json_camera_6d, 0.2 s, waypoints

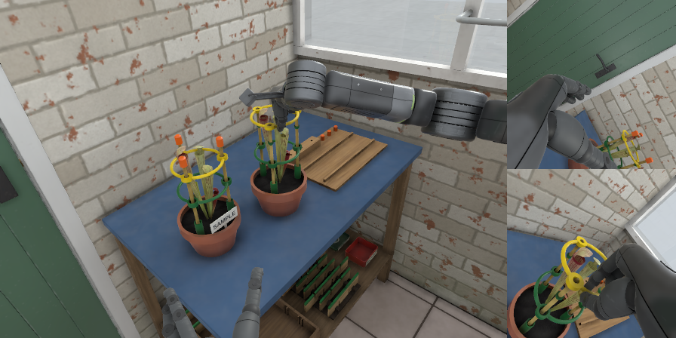R 64 -108 816, 3 61 79, -18 -77 61, 0, tips 16 39 124, 16 55 125, 6 45 63, -10 43 56, -22 42 51. L -51 157 446, -19 -61 77, 97 -25 3, 96, tips 15 12 123, 21 -106 124, 4 -106 125, -13 -107 122, -28 -104 102. Base. Camera 679, -9 -82 -56
{"right": {"position": [0.064, -0.108, 0.816], "rotation": [-0.984, 0.156, -0.087, -0.176, -0.774, 0.608], "gripper": 0.000, "thumb": [0.016, 0.039, 0.124], "index": [0.016, 0.055, 0.125], "middle": [0.006, 0.045, 0.063], "ring": [-0.010, 0.043, 0.056], "little": [-0.022, 0.042, 0.051]}, "left": {"position": [-0.051, 0.157, 0.446], "rotation": [-0.174, -0.753, -0.635, 0.967, -0.252, 0.035], "gripper": 0.096, "thumb": [0.015, 0.012, 0.123], "index": [0.021, -0.106, 0.124], "middle": [0.004, -0.106, 0.125], "ring": [-0.013, -0.107, 0.122], "little": [-0.028, -0.104, 0.102]}, "base": [0.000, 0.000, 0.000]}

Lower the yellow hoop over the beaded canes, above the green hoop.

{"right": {"position": [0.065, -0.094, 0.826], "rotation": [-0.984, 0.155, -0.087, -0.176, -0.774, 0.608], "gripper": 0.000, "thumb": [0.018, 0.048, 0.120], "index": [0.017, 0.047, 0.123], "middle": [0.006, 0.045, 0.062], "ring": [-0.010, 0.044, 0.055], "little": [-0.022, 0.042, 0.051]}, "left": {"position": [-0.052, 0.157, 0.446], "rotation": [-0.174, -0.754, -0.634, 0.967, -0.252, 0.035], "gripper": 0.096, "thumb": [0.015, 0.012, 0.123], "index": [0.021, -0.106, 0.124], "middle": [0.004, -0.106, 0.125], "ring": [-0.013, -0.107, 0.122], "little": [-0.028, -0.104, 0.102]}, "base": [0.000, 0.000, 0.000]}
